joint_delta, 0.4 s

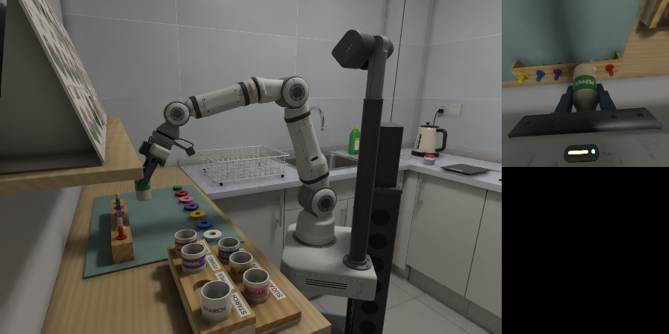R joints -32 13 93 4 44 -8, 566 331 187, 40 31 -86, -61 79 0, 42. Torso joints 340. Base. Camera 84 1053 435, 20 -95 -24, -98 -21 0

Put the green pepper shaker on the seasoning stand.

R375471542413489671490 B500500500
